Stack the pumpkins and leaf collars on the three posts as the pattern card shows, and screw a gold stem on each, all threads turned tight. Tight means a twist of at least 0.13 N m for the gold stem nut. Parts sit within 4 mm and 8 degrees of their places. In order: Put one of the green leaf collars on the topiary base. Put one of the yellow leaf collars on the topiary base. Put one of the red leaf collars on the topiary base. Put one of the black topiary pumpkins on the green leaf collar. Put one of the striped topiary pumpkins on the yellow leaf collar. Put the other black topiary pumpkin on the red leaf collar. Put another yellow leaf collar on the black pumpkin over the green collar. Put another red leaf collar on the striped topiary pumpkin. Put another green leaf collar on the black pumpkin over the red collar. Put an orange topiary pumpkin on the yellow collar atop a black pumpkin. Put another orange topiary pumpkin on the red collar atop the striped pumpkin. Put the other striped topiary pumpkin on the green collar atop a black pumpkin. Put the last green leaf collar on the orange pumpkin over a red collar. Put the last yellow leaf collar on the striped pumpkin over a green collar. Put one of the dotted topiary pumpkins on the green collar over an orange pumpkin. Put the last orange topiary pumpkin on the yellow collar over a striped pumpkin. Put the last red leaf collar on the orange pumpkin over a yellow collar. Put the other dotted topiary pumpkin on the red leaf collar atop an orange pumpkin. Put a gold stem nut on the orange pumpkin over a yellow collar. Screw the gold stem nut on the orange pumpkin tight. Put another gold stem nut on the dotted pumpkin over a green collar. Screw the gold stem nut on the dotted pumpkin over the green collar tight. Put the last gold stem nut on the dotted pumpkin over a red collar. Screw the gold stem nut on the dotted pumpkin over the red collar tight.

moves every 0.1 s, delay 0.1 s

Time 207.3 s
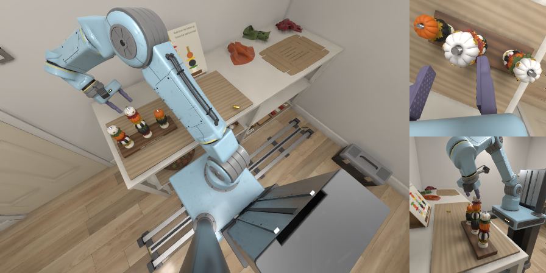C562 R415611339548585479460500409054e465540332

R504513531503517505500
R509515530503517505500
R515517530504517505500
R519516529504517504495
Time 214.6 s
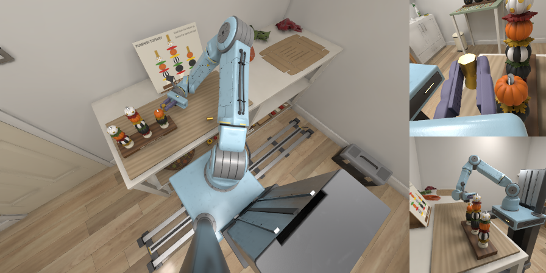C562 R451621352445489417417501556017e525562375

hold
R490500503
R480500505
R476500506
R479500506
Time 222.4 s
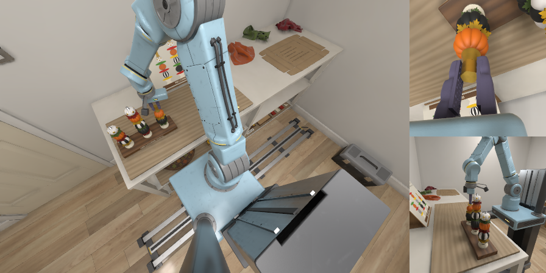C562 R440628355500600500402500479017e494522327

R501501502499522500500
hold
hold
R500500500500500500500
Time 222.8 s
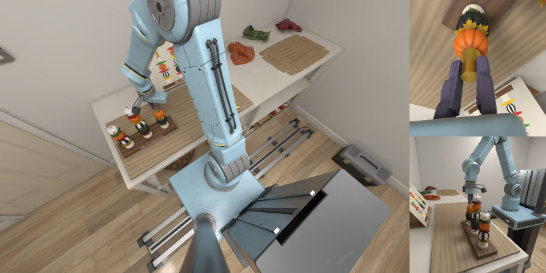C562 R440628356500600500401500510017e492522325

hold
hold
hold
R501500500500497500510
R500501500500492500500
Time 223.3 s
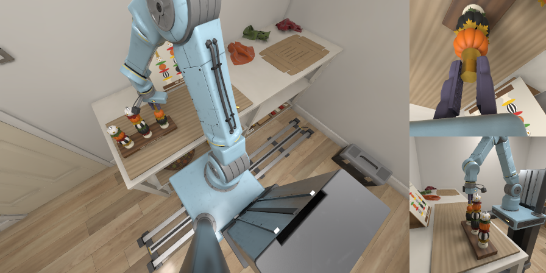C562 R440628356500600500401500510017e492522325

R499501497500472500500
R498500495500452500500
R499500494500443500500
R502500494500440500500
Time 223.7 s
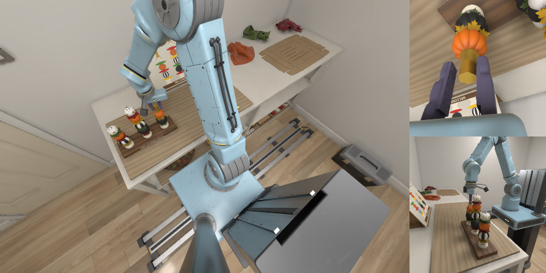C562 R440629354500600500413500451027e494523328

R504500495500442500500
R506500496500443500500
R506500497500443500500e514503513
R506500499500443500500e516504514
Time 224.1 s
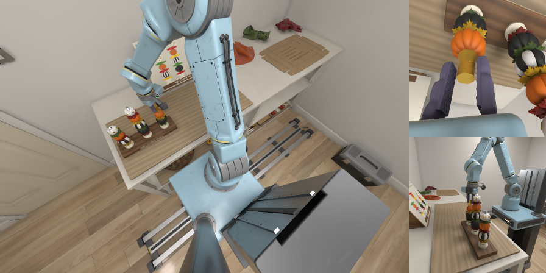C562 R442629352500600500482500402027e500524332

R506500501500444500500e515504513
R506500501500444500500e514505514
R506500503500445500500
R505500504500445501500
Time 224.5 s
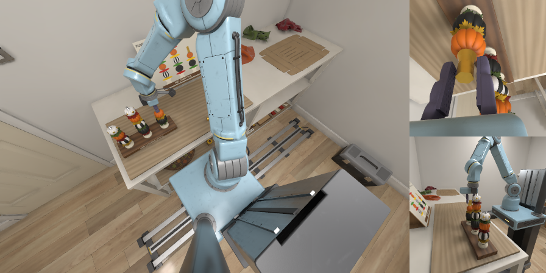C562 R444628353500600500553500415027e504525337

R504500505500445501500
R503500506500446500500
R502500506500447500500e514514522
R500500506500447500500e514516524
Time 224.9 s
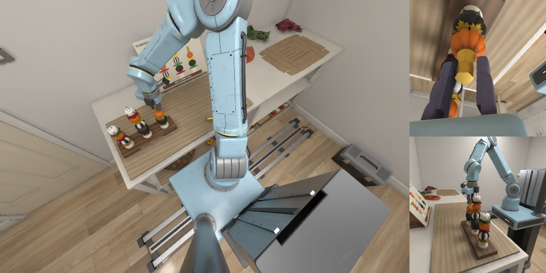C562 R446628355500600500598500480027e510528343

R499501506500447500500e515520527
R496501504500446500500e518533539
R495500503500448500483e519545547
R496500502500467500500e511534532
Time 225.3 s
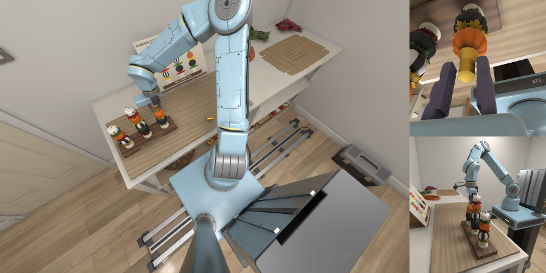C562 R445628357500600500577500564026e519543361

R498500500500492500500e502511510
R500500497500521500500e492480482
R502501497499544500500e481458459
R502501496500555499500e473454448
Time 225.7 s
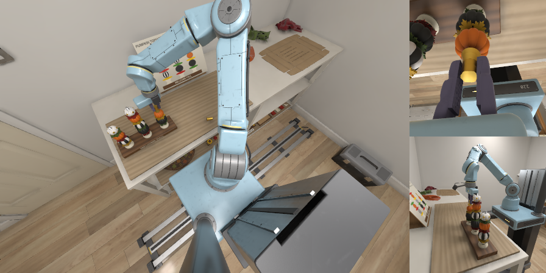C562 R444629356500600500584500554017e518543361

R501501496500556499500e477468458
R501501496500556500500
R500501496500556500500
R499501497500556500500
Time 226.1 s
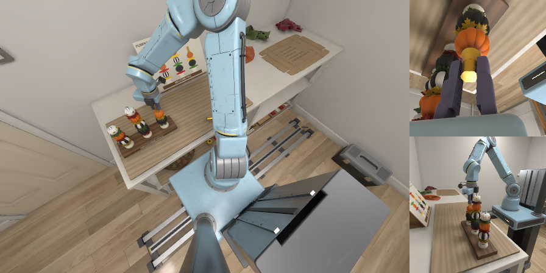C562 R444628355500600500594500466017e508528343

R498501497500556500500
R498501498500557499500
R497501498500557499500
R497501499500557500500
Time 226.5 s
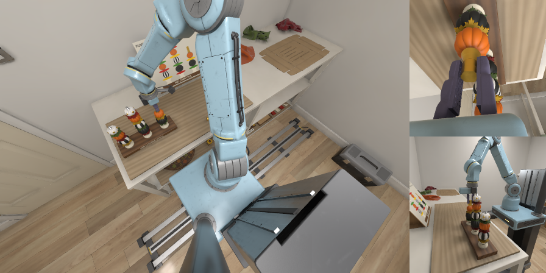C562 R443628354500600500546500411017e504525337

R497501500500557500500
R497501501500557499500e489497490
R497501502499556499500
R498501502499557500500
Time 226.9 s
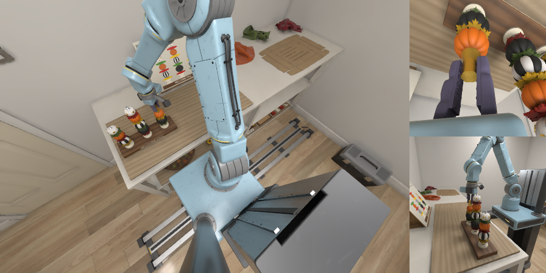C562 R442628353500600500464500407017e499523331

R498501503500557500500
R499501503500558499500
R500501504499558500500
R500501504499557500500
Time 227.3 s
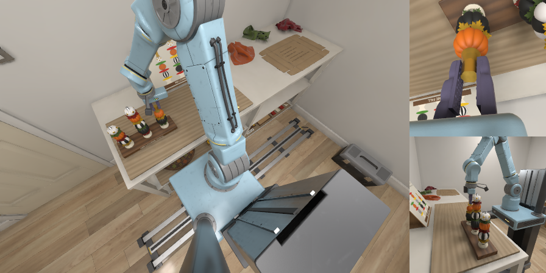C562 R440628355500600500406500466017e494522326

R501501503500537500500
R501501501500515500500
hold
hold
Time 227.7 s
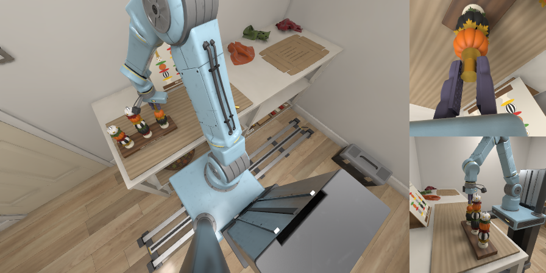C562 R440628356500600501400500510017e491522323

R500500500500500500500
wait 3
R501500500500498500510
R500501499500492500500
R499501497499472500500
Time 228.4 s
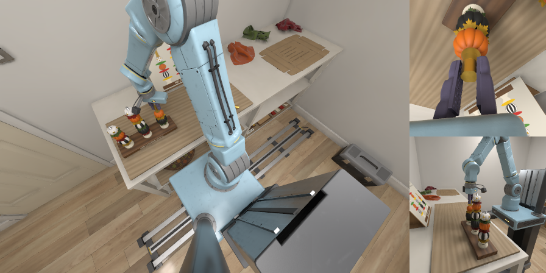C562 R440628356500600501400500508024e491522323

R498501495499452500500
R499500495500444500500
R502500494501442500500
R504500495501443500500
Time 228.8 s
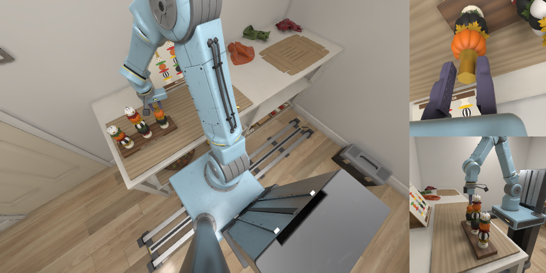C562 R440629354500600500418500442027e494523327

R505500496500443500500
R506500497500443500500
R507500499500444500500e516503513
R507500500500443500500
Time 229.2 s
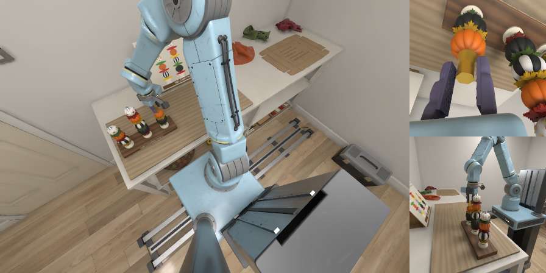C562 R442629352500600500490500400027e500523331

R506500502500444500500
R505500502500444501500
R505500504500446500500
R504500505500446500500
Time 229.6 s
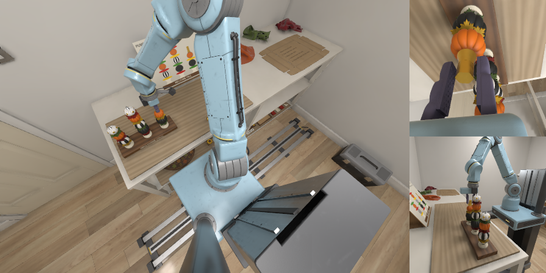C562 R444629353500600500560500420027e504524336

R503500506500446500500
R502500506500446500500
R500500506500446500500e514514523
R499500506499446500500e521525537
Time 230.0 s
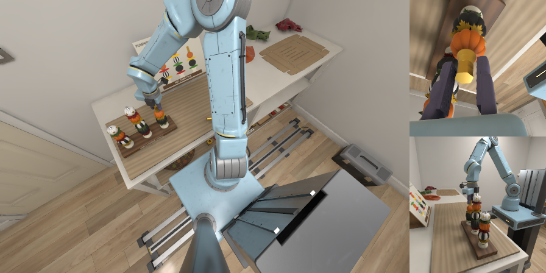C562 R446629355500600501599500488027e509528342

R497501505499445500500e525538549
R495501503500447500483e522547551
R495500501500467500500e512533533
R498500500500493500500e503510509
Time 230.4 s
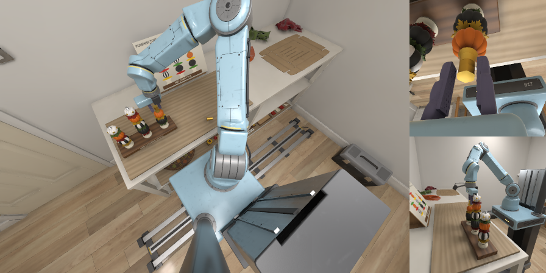C562 R444629357500600500572500569021e519545363

R501500498500522500500e492480482
R502501497500544500500e480459459
R502501496500554499500e473456449
R501501496500556500500e476468457
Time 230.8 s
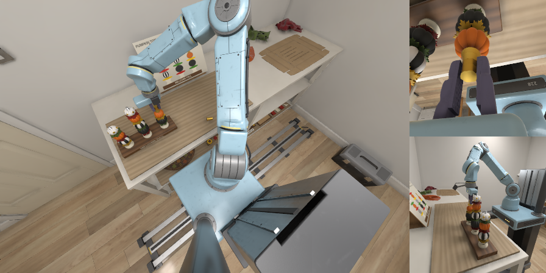C562 R444629356500600500593500536017e512533350

R500501497500556500500e483481471
R500501497500555500500
R499501497500556500500
R499501497500557499500
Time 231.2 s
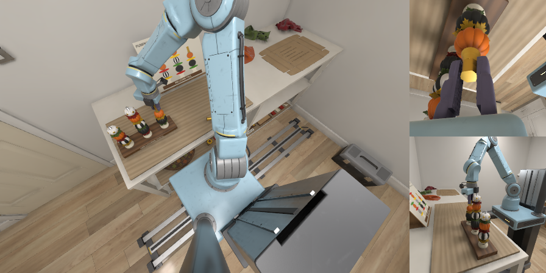C562 R444629355500600500594500466017e508528342

R498501498500558499500
R498501498500557499500
R497501499500557499500
R497501500500558499500e489497489
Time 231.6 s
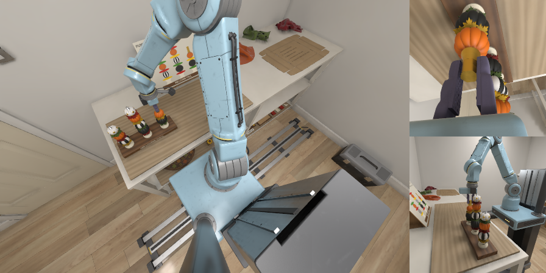C562 R443629353500600500538500407017e502524334

R498501501500558500500
R498501501499557500500
R498501502499557499500
R499501502499557499500
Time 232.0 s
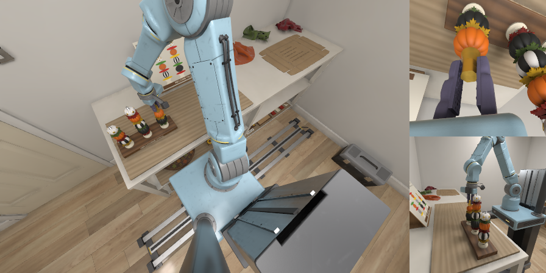C562 R441629354499600501454500411017e497523329

R499501503499558499500
R500501503499558500500
R501501503500556500500
R501501502500537500500
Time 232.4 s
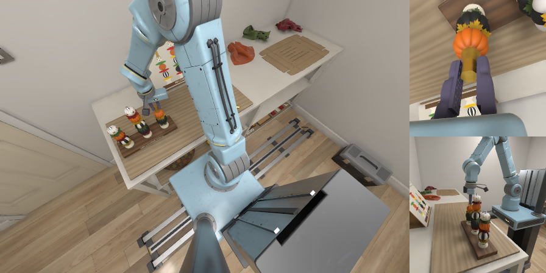C562 R440629355500600500403500476017e492522325

R501501501499515500500
hold
R501501499
R500500500500500500500
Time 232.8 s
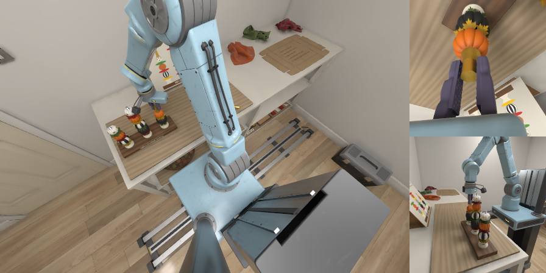C562 R440629356500600500401500510017e490522323

hold
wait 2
R501500499500498500510
R500501499500492500500
R499501496500472500500
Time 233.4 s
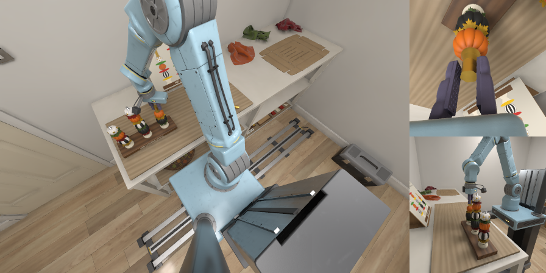C562 R440629356500600500400500505027e490522323

R498501494500452500500
R499500494500443500500
R502500494500440500500
R505500495500441500500
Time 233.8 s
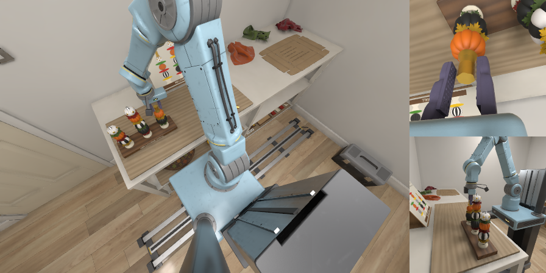C562 R440629353500600500427500432027e494522326

R506500496500443500500
R506500498500443500500
R506500499500443500500e515503513
R506500500500443500500
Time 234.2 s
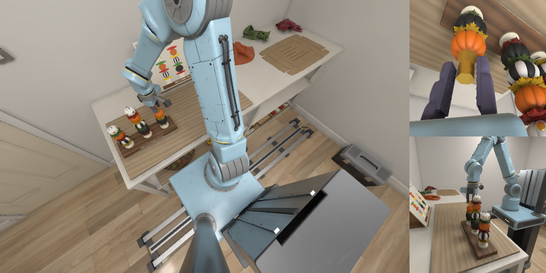C562 R443629352500600500503500400027e499523331

R506500502500444500500
R505500503500444501500
R505500504500446501500
R505500505500446500500
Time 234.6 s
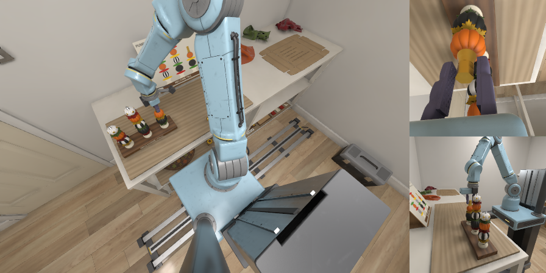C562 R445629353500600500569500428027e504524335

R503500505500446500500
R501500506500445500500
R500500507500446500500e513512521
R499500506500446500500e515516526
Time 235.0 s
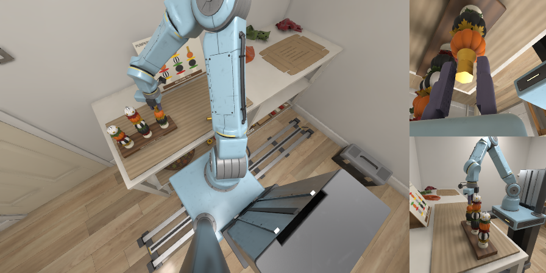C562 R446629355500600500600500501027e509527342

R497501504499446500500e519526537
R495501502500449500483e520537544
R496500502500468500500e514529532
R498500500500493500500e503509510
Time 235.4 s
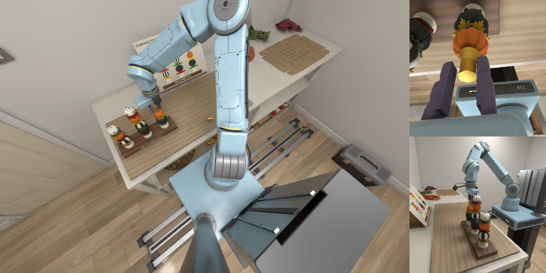C562 R444629357500600500570500571019e517541359

R500500497500522500500e489482481
R501501496500544500500e477463457
R501501496500554500500e475465454
R501501496500557500500e481478466
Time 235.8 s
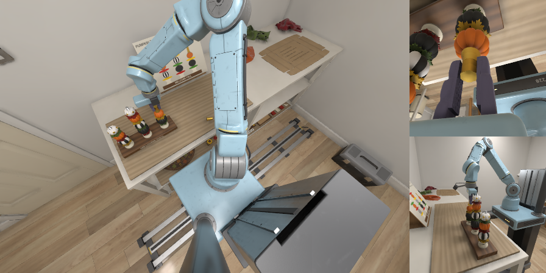C562 R444629356500600500596500527017e510530347

R500501496500556500500e486487477
R500501497500555500500
R499501497500556500500
R498501497500556500500
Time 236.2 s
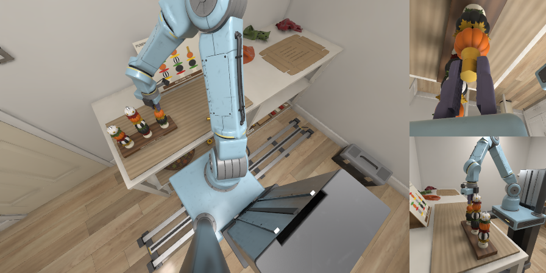C562 R444629355500600500590500456017e506526340

R498501498500556499500
R498501498500557499500
R497501499500558500500
R497501500500557500500
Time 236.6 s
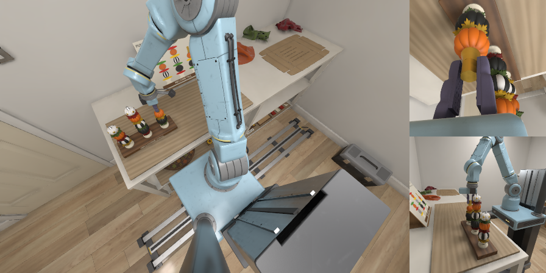C562 R443629353500600500526500404017e501524333

R498501500499556499500
R498501501499557499500
R498501502500557499500
R499501502499557499500e491500493
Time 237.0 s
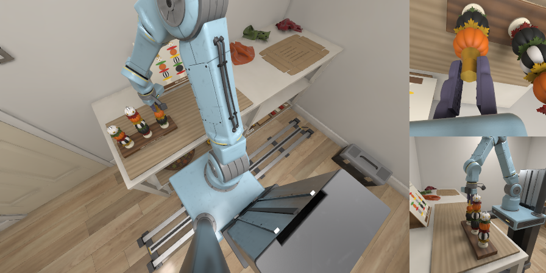C562 R441629354500600501437500422017e494522326

R499501502499558500500
R500501503499558500500
R501501503499556500500
R501501502499537500500
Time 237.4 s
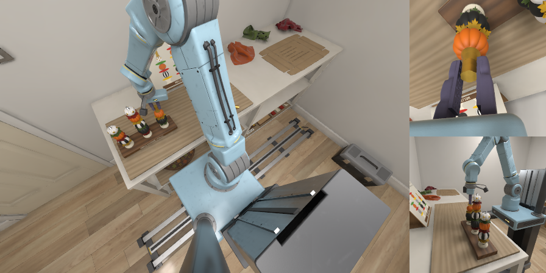C562 R440629355500600501401500487017e491522323

hold
R501501499499503500500
hold
hold
